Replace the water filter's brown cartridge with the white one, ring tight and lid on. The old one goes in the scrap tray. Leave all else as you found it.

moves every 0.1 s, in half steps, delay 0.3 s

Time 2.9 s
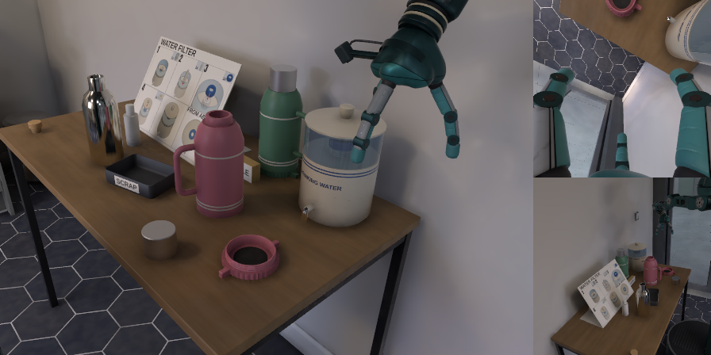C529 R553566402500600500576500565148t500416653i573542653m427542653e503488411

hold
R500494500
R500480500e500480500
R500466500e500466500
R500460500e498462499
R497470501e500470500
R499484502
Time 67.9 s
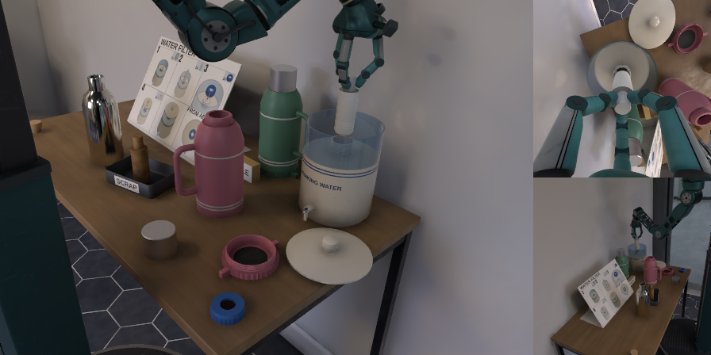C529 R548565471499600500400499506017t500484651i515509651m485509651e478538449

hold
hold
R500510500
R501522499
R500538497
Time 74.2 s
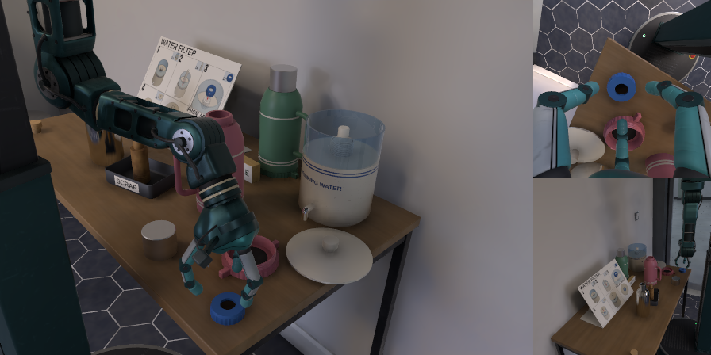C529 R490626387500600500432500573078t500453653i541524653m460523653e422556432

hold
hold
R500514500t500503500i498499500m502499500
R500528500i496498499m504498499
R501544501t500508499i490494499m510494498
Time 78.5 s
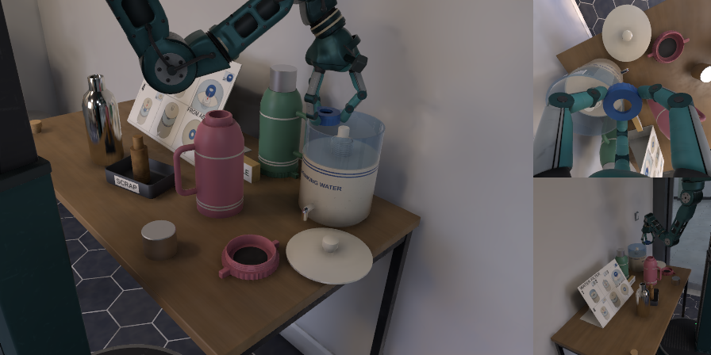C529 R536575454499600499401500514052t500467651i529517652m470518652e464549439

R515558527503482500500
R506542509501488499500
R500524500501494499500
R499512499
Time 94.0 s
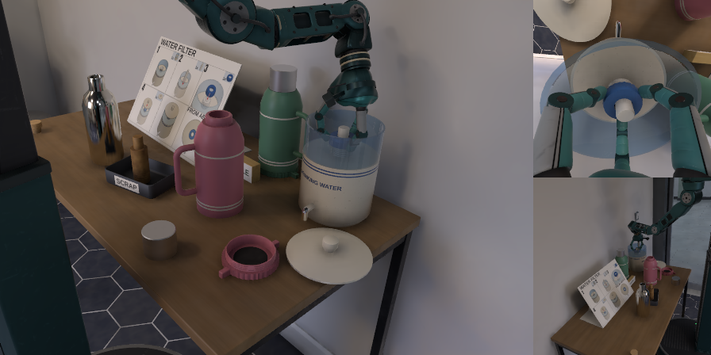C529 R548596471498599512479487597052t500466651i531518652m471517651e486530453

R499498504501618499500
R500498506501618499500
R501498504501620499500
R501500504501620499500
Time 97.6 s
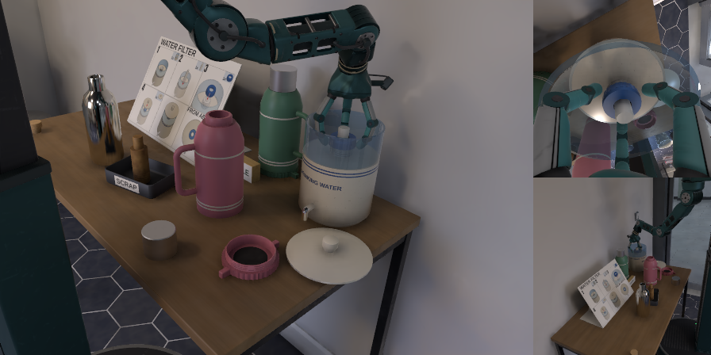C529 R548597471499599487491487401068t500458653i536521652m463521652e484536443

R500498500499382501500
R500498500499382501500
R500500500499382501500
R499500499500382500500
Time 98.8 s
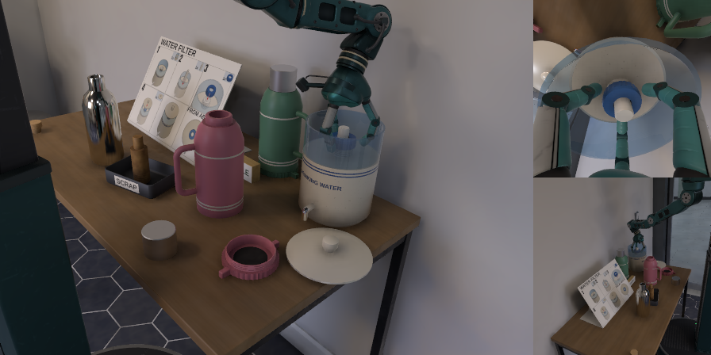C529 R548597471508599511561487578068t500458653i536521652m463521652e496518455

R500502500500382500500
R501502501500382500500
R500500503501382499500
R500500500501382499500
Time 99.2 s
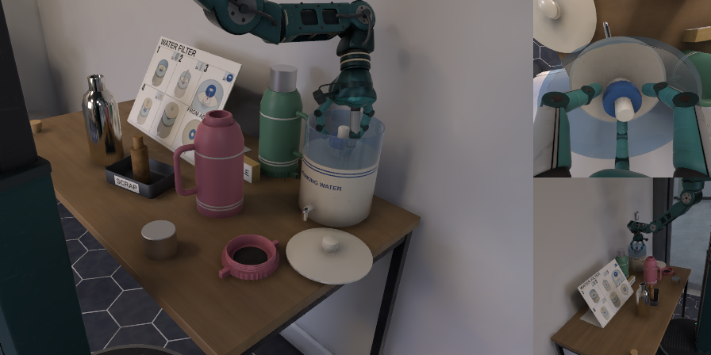C529 R548597471497599513481487597068t500458653i536521652m463521652e487529453

R499500499500382500500
R500500500500386500500
R501500501501406499500
R503500500501432499500
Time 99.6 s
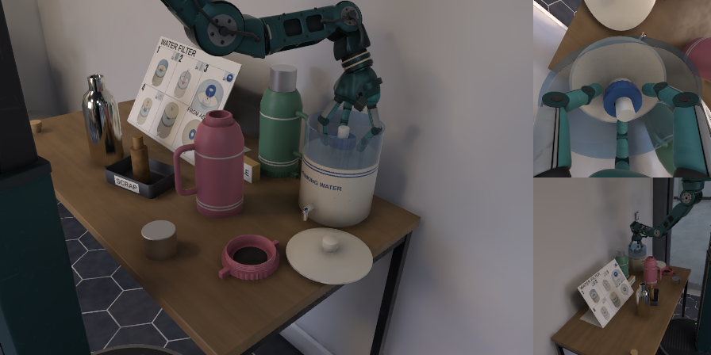C529 R548597472488599507414486550068t500458653i536521652m463521652e480537449

R501502499500464500500
hold
hold
hold
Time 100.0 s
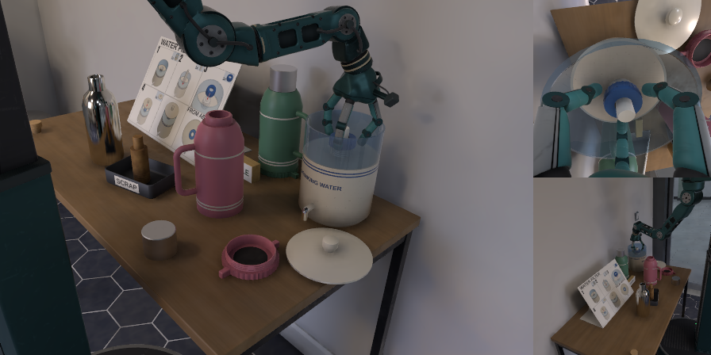C529 R548596471487599498402487485068t500458653i536521652m463521652e477540446

Rt500506500i496497500m504498500
Rt500511500i491495500m509495500
Rt500511500i490494500m510494500
R500500500500506500500t500505500i496498500m505497500
R500500500500518500500t500505498i494496498m505497499
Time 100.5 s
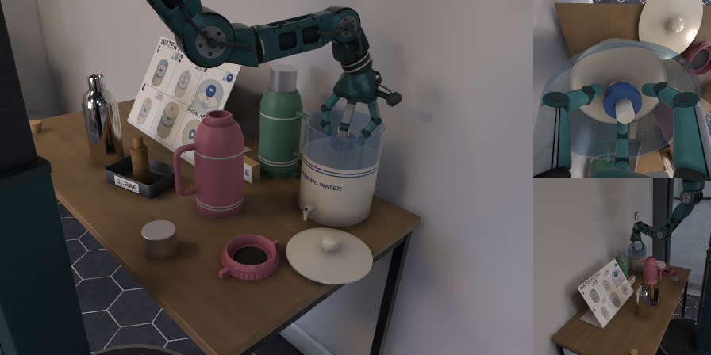C529 R548597471488599497403487480066t500459653i536521652m464521652e477540445

R499500499500536500500t500516494i480489492m518489493
R499500499500570500500t500525489i469482484m530483485
R497500500500600500500t500527488i468481483m532482483
R497500500500616500500
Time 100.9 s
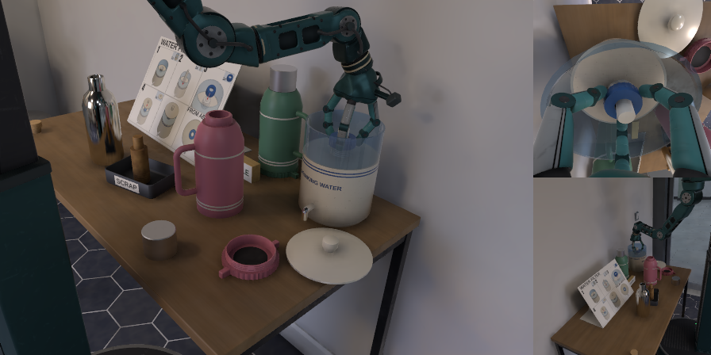C529 R548597471487599498402487485055t500466653i532518653m469518653e477540446

R497498500500620500500i467481483
R496498501499620501500t500527489i466481482m532481483
R497498503499620501500
R497498503500620500500
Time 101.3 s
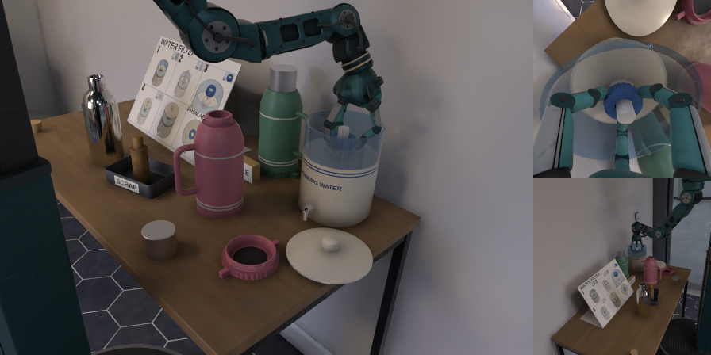C529 R548597471489599506412487546052t500467652i530518652m470517652e479538449

R499498504500618500500
R499498504501618501500
R500498506501620501500
R500498506501620501500
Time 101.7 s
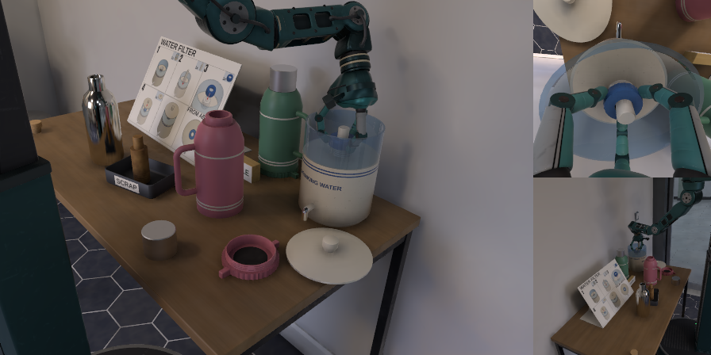C529 R548597471498599513478487597052t500468652i530518652m470517652e486531453

R501498507501620501500
R503498506503620500500
R503498506501620499500
R504498504501620499500
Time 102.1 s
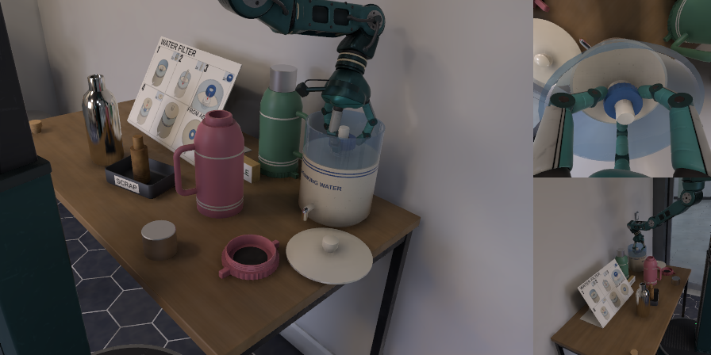C529 R547597471508599510559487580052t500467652i530518652m470517652e495520455

R504498504503620500500
R506498503503620500500
R506500503501620499500t500526489i467481483m532482483
R507500502500620497500
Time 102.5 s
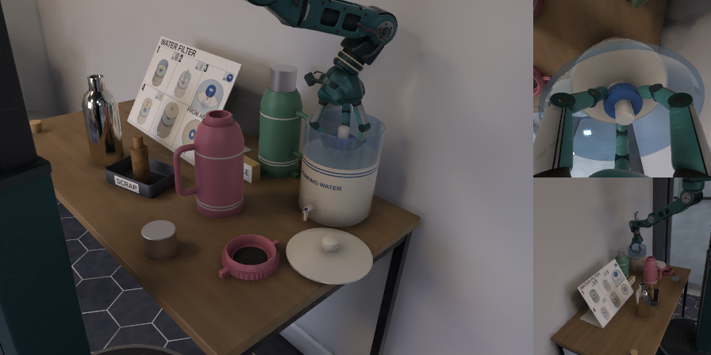C529 R547597471513599500599487508052t500467652i530517652m470517652e499516452

R506500500501620496500
R506502500503620497500
R506502500501618499500
R504502499501602499500
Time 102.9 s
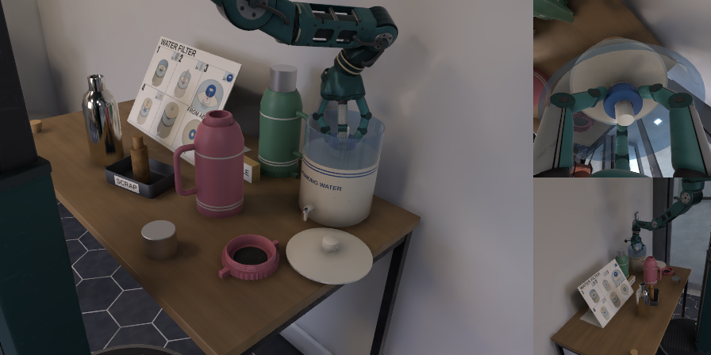C529 R547597472509599489571487431052t500467652i530517652m470517652e493526446

R504502499500582497500
R503502497500560497500
R501502499499546499500
R501502499500532500500
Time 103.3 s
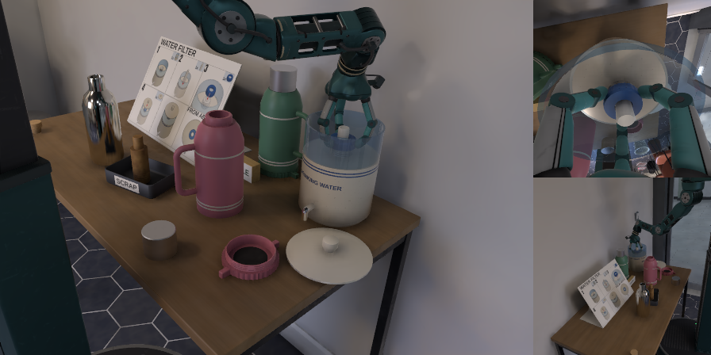C529 R548598472499599487498487401052t500467652i530517652m470517652e485535443

R501502499500522500500
R501502499500512500500
hold
hold
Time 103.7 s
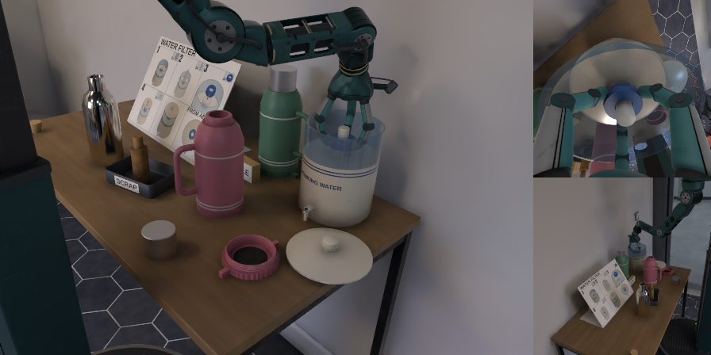C529 R548598472495599488463487408052t500468652i530517652m470517652e481538443

R501502499499514499500
R501502499499528499500
R500502497500532500500
R500502497499528501500m533482483
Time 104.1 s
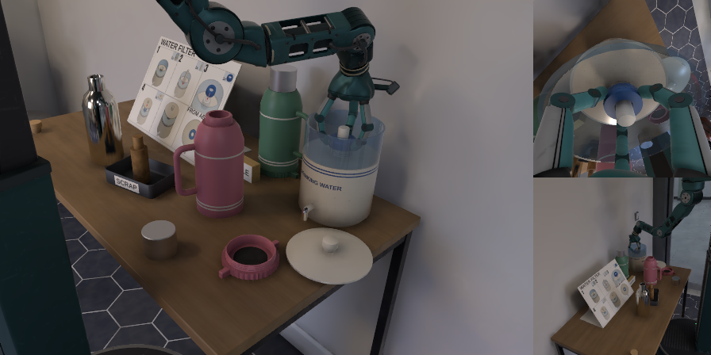C529 R548598472494599489459487410052t500468652i530517652m470517652e481538443

R501500499499520501500
R501500499
hold
hold
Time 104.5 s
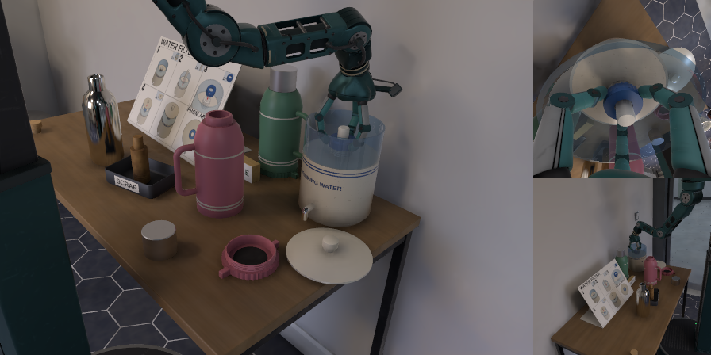C529 R548598472493599490445487417052t500467652i531518652m470517652e480539443

Rt500514495i482490493m517491493
Rt500501500i499500500m501500500
Rt500499500i501500500m499500500
Rt500499500i501500500m499501500
R501500499t500499500i501501500m499501500
Rt500499500i502501500m498501500
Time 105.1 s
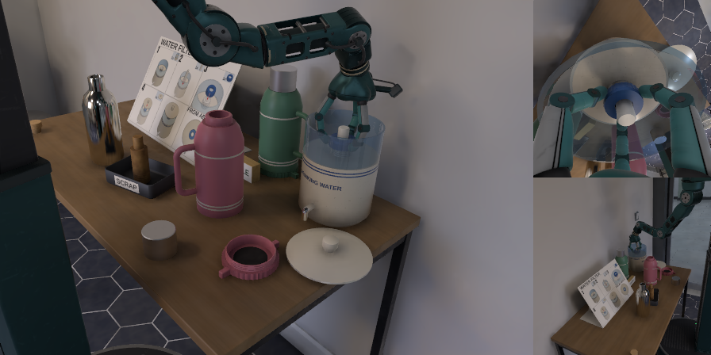C529 R548598472492599490444487418053t500466652i532518652m470517652e480539443

Rt500493500i505503500m495503500
Rt500492500i504502500m494503500
Rt500494500m496502500
hold
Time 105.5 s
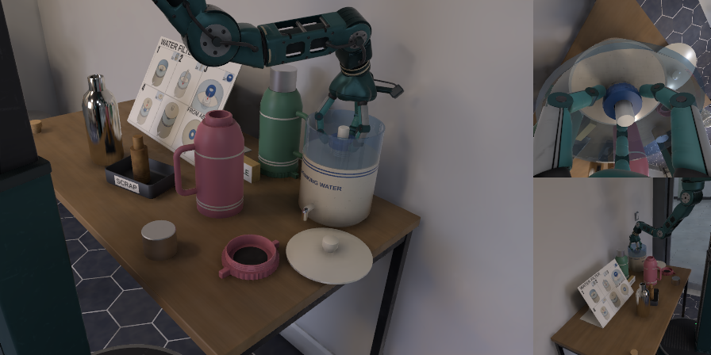C529 R548598471492599489441487420058t500463652i533519652m467519652e480539443

Rt500498500
R503496503
R500486503501500499500
R500472503504500496500
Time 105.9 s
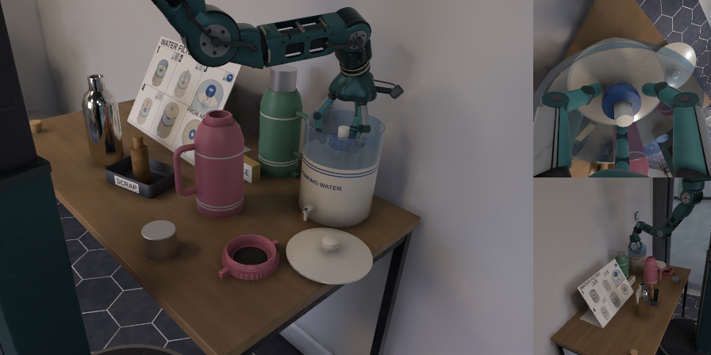C529 R548598471492599489441487421069t500458652i537521652m463522652e479539443

R500448500509502494500
R499420493510504493500t500501500
R493406473511508492500
R488414442510514493500
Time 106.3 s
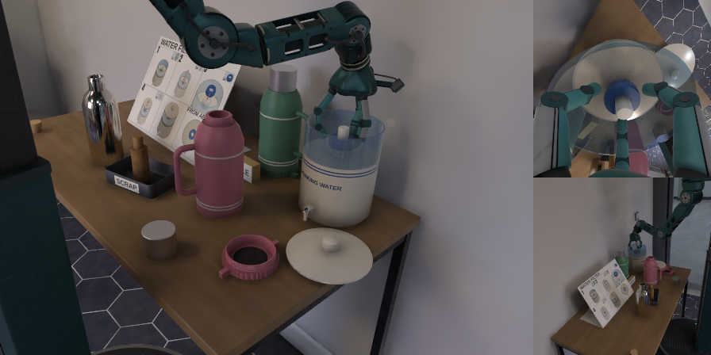C529 R548594471494599491440490420070t500456652i537521652m463522652e479540443

R481448412507526496500
R480492394501538499500
R477530388499544501500
R480550391499544501500
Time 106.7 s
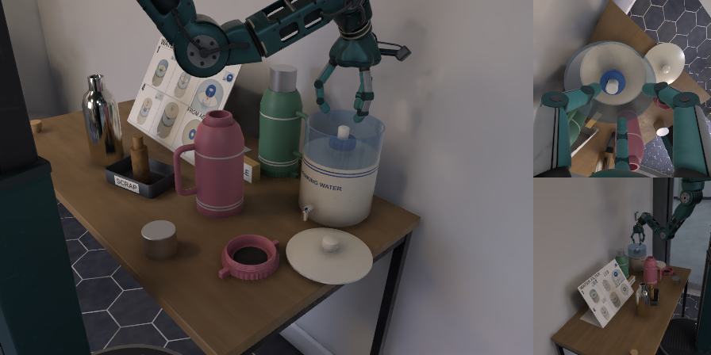C529 R547576464500600500434500425069t500457652i537521652m463522652e476542438

R481566401499536501500
R484582412499526501500
R487598429500516500500
R489608446
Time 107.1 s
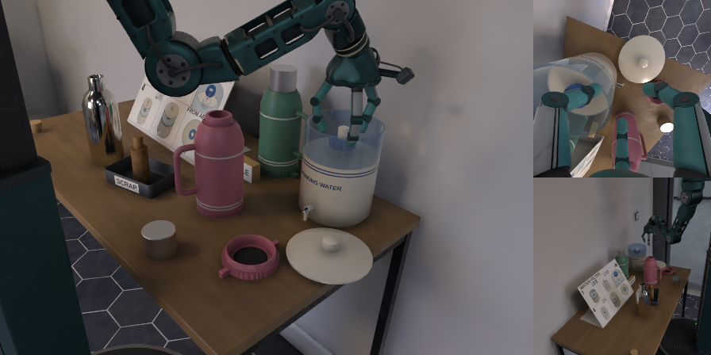C529 R542582441500600500414500448069t500457652i537521652m463522652e467548430

R492610463499502499500
R495606480
R499588490
R500562497
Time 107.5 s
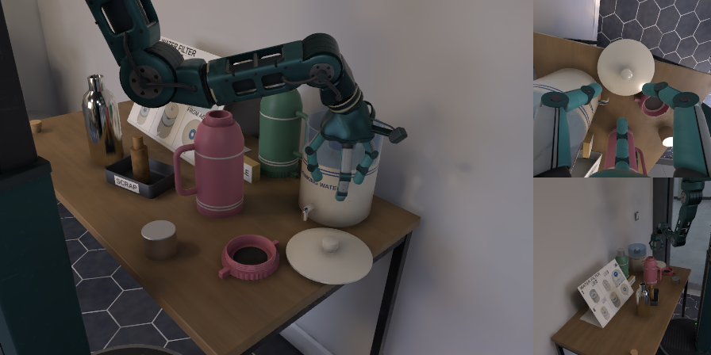C529 R539603427499600501410500457069t500457652i537521652m463522652e459551425

R500534500
R500516500
hold
R500500500
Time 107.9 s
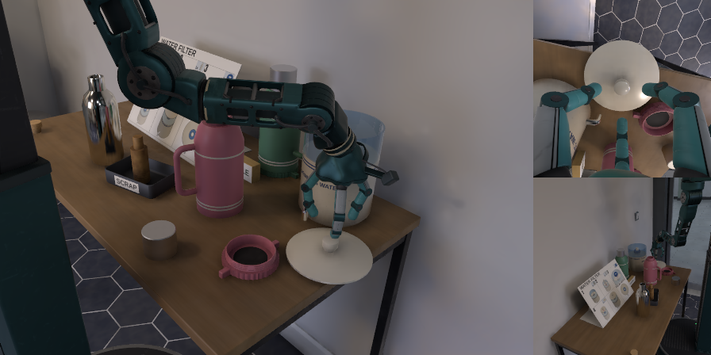C529 R539620425499600500410500457069t500457652i537521652m463522652e458552424

hold
hold
R500512500t500503500i498499500m502499500
R500528500t500508500i493496500m507496500
R500544500t500502500i497498500m503498500
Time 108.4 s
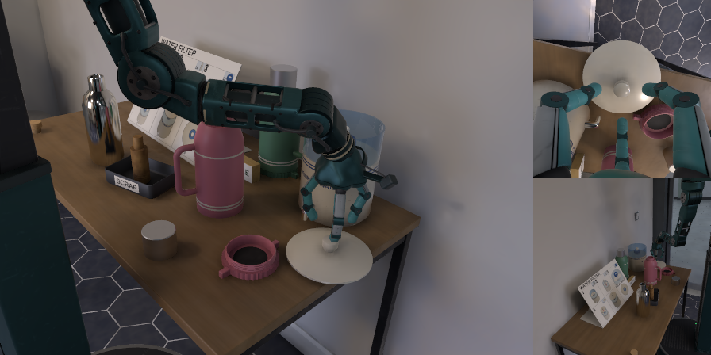C529 R539621425500600500410500457069t500457652i537521652m463522652e458552424

R500552500t500511497i485491496m515491496
R497544500t500503500i498499500m502499500
R499530499t500504501i497498501m503498501
R500514500t500501501i498499501m501499501
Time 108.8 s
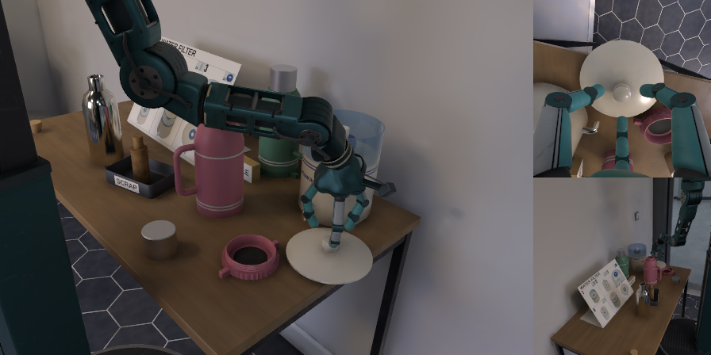C529 R539626425500600500410500457059t500462652i532519652m467519652e460551424

R500506500t500512496i484491494m516491494
Rt500503499i497498499m503498499
Rt500498501i504502501m497502501
Ri510506504m491505504
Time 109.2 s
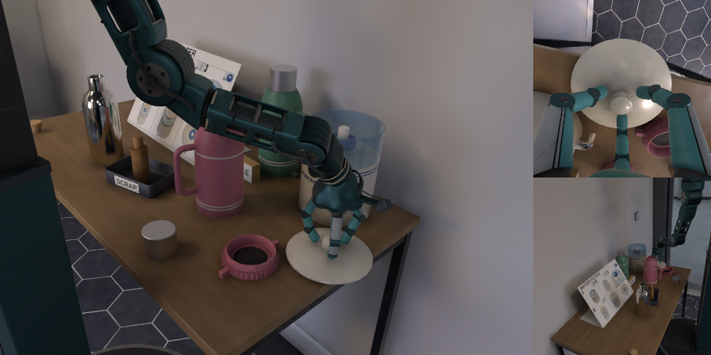C529 R539633425500600500410500457049t500467653i528516652m472516652e462550424

Ri506504502m494503502
Rt500502501i498499501m501499501
Rt500509500i492495500m508495500
Rt500513500i489494500m511494500
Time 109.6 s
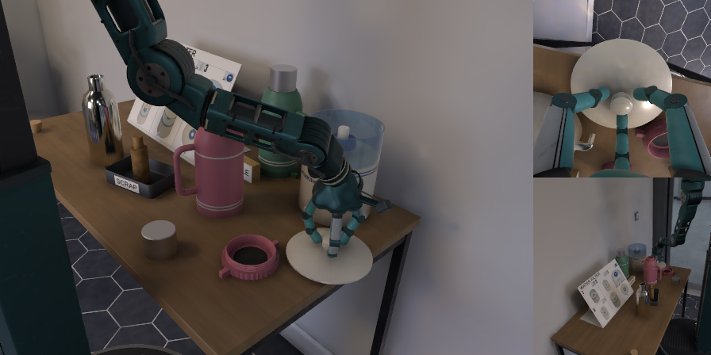C529 R539633425500600500410500457044t500468652i526515652m474515652e462550424

Rt500507499i495497499m505497499
Rt500508497i490494496m510494496
Rt500515492i481489489m519489489
R500498500t500523488i473484482m528484482
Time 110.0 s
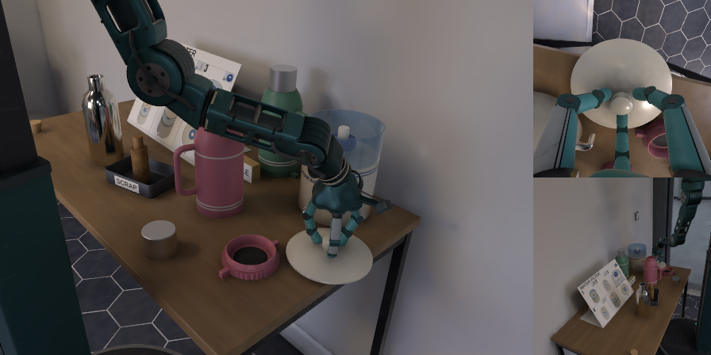C529 R539633425500600500410500457034t500475653i522512653m478513653e462550424

R500482500500492500500i474485483
R500460500500484500500t500518491i479488487m522487487
R500432500500474500500
R500408500500470500500t500519490i478487486m523486485
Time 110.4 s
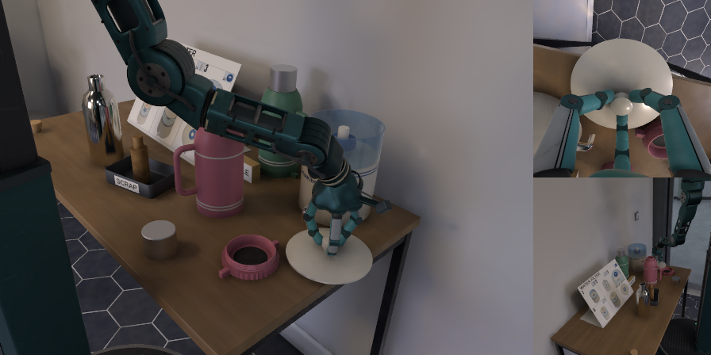C529 R539633425500600500410500457026t500478652i517510651m481511652e462550424

R501390499500472500500t500522489i475485484m526484483
R500382500500478500500t500524487i472484481m529483480
R500378500500486500500t500525486i471483479m530482478
R500378500500494503500
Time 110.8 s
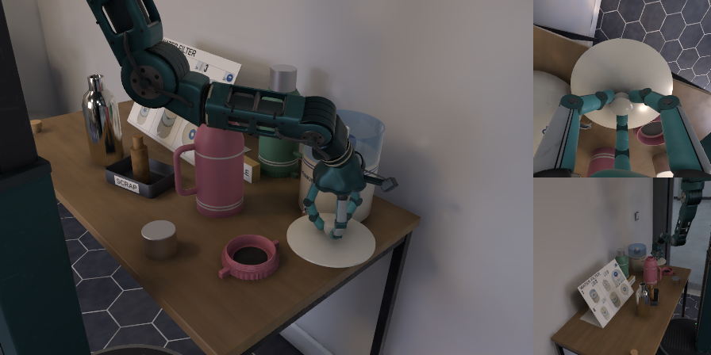C529 R539621425500600500418500443026t500478652i517510651m481511652e460551423

R501380501m530482478
R503380503
R504380510
R505384523
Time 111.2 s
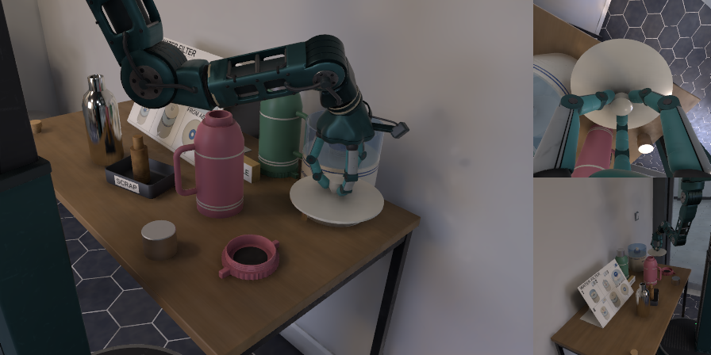C529 R539596425501600500425500434025t500479651i517510651m481511651e461551423

R509402552
R515426581
R520462603
R521492613
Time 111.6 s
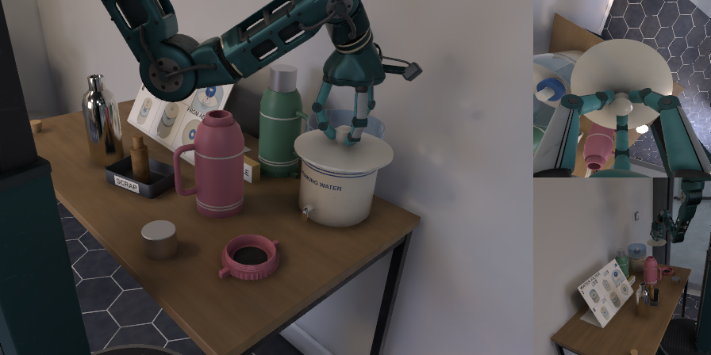C529 R539572427500600500425500434025t500479651i517510651m481511651e469547423

R521514616
R520524612
R516536599
R513542582
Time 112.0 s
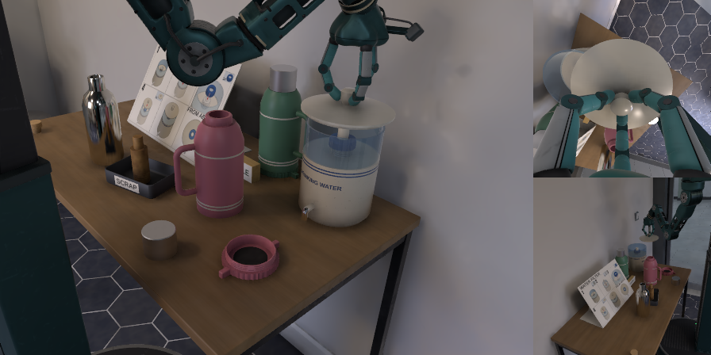C529 R543563447499600499425499434025t500479651i517510651m481511651e476543431

R509538552
R505530526
R501518507m530481478
R500508500m530481478
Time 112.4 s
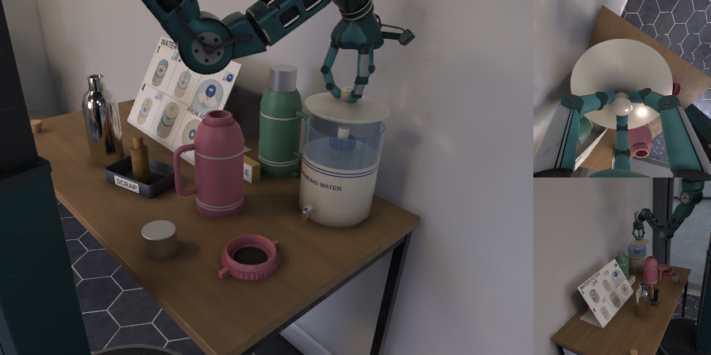C529 R547571468499600499425499434025t500479651i517510651m481511651e477541440

Rm530481478
Rm530481478
Rm530481478
Rm530481478
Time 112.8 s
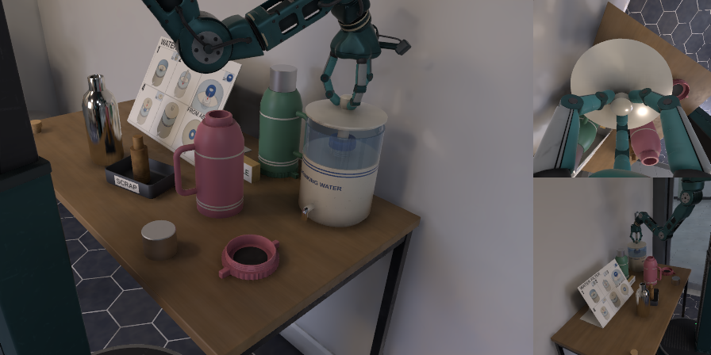C529 R548575471499600500425499434025t500479651i517510651m481511651e476542442

R500500500m530481478
R500512500m530481478
R500524497m530481478
R500524497m530481478
R501516499m530481479
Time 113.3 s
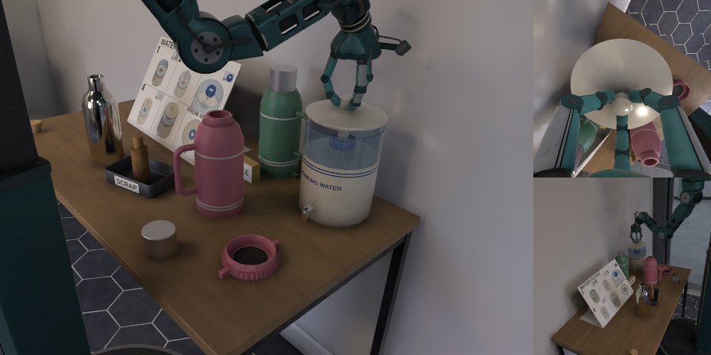C529 R548576471500600500425500434025t500479651i517510651m481511651e476542441

R500506500m530481479
Rm530481478
Rm530481478
Rm530481478
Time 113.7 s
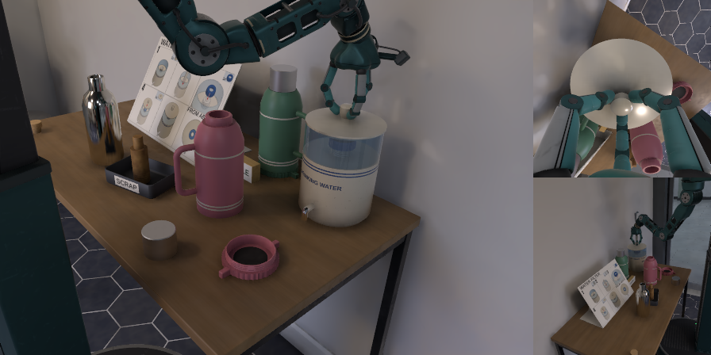C529 R548580471500600500425500434025t500479651i517510651m481511651e475542441

R500502500t500519490i478487486m523485485
Rt500507497i492495496m509494496
Rt500499500i501500500m500500501
Rt500499500m499501500
R500502500t500499500i501501500m499501500
Rt500498500i501501500m498501500
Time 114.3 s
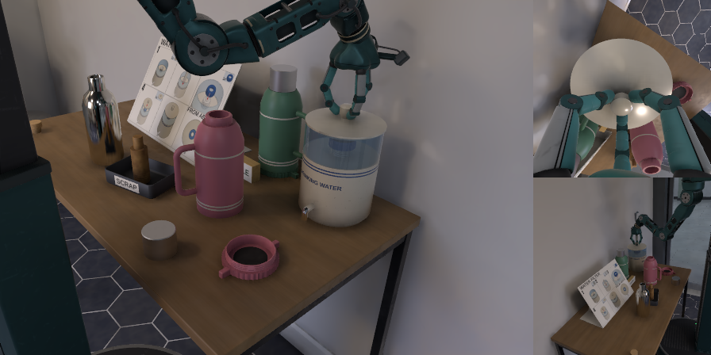C529 R548580471500600500425500434026t500478651i518510651m481511652e475542441

Rt500494500i506503500m495503500
Rt500486500i513507500m489507500
Rt500483501i516509501m486508500
Rt500484501i516509501m485508501
Rm490506500
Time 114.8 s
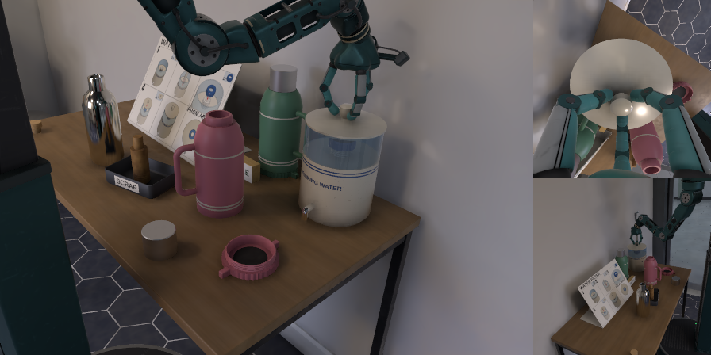C529 R548580471500600500425499434033t500474652i520512652m478513652e475542441

hold
hold
hold
hold
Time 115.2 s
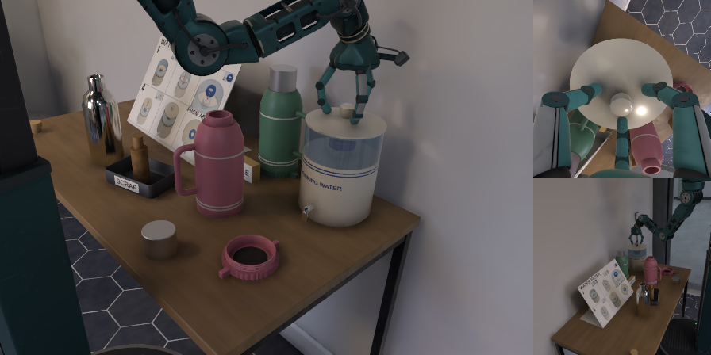C529 R548580471500600500425500434070t500456653i537521652m463522653e475542441

R500498500
R500494500
R500482500500496500500
R500468500500494500500
R499440499500490500500
